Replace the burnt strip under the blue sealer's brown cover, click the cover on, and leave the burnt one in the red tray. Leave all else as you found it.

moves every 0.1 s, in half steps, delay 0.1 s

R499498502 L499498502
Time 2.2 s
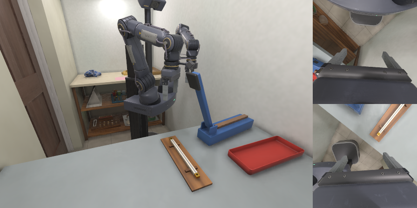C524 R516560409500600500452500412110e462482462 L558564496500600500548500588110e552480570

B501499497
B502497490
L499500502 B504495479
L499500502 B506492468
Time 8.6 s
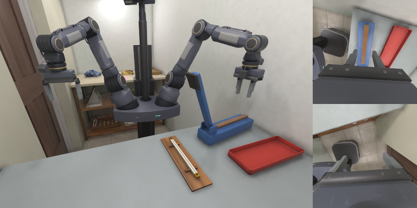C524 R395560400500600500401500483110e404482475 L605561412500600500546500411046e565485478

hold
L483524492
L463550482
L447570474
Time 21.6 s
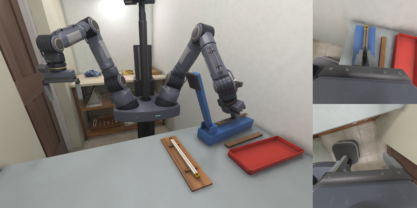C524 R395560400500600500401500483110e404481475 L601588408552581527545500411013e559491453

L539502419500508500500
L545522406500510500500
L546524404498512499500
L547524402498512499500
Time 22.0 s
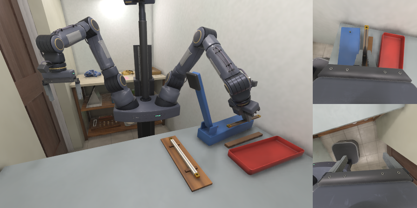C524 R395560399500600500401500483110e404481475 L608586393553581525541501409013e560498443

L545522408498510499500
L539520419498510499500
L530516435498508499500
L519508459
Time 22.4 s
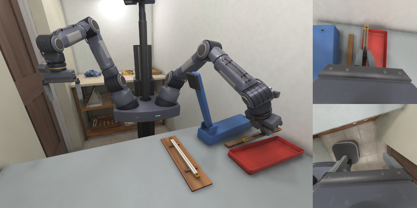C524 R395560399500600500401500483110e404481475 L618591373555581521534501406013e563512430

L511504479500502500500
L504500491500502500500
hold
hold
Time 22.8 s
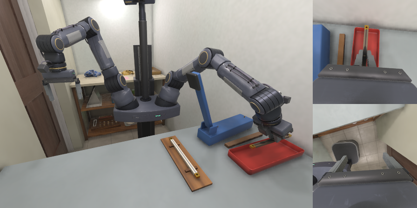C524 R395560400500600500401500483110e404481475 L620592367555581519532501405013e564519426

hold
L496526499
L491554496
L491562496
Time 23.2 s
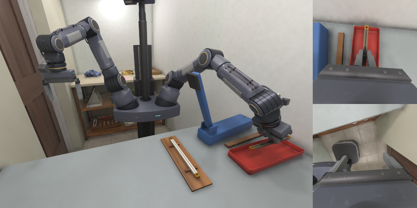C524 R395560400500600500401500483110e404481475 L620596366556581519532500405013e564519425

L492550497
L494538501
L499530502
L500518503
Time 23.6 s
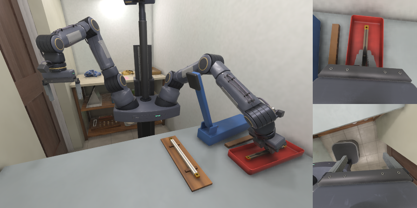C524 R395560400500600500401500483110e404481475 L618606365556581519532500405013e563525422

hold
hold
L499500502500500500521
hold
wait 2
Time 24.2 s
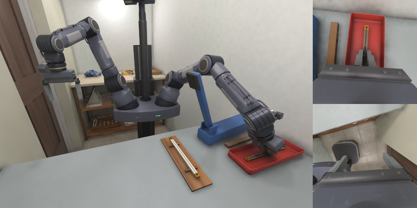C524 R395560400500600500401500483110e404481475 L619608365556581519532500405013e564526421

hold
hold
L500478503
L500446503
